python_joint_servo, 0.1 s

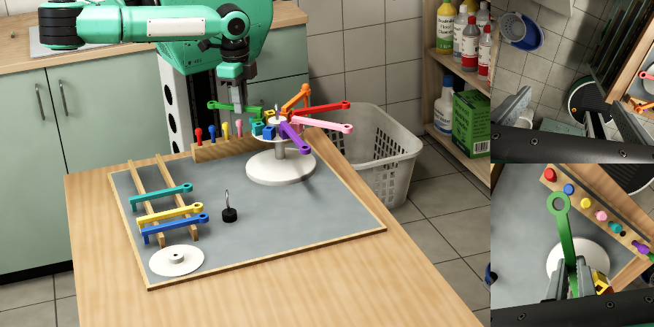R joints 108 36 -103 119 -79 81 43, 478 -111 1023, 1 1 -100, -61 79 0, 13. L joints 131 52 -108 91 -65 104 -142, 568 348 1238, 0 0 -100, 0 -100 0, 110. Torso joints 626. Base. Camera 2109 -819 1794, -81 35 -46, 44 89 -9
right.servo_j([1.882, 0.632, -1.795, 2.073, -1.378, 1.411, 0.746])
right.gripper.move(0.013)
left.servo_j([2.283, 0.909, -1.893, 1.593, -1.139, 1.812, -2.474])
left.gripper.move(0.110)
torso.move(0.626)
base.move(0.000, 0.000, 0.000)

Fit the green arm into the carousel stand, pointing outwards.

right.servo_j([1.873, 0.634, -1.800, 2.077, -1.390, 1.405, 0.748])
right.gripper.move(0.000)
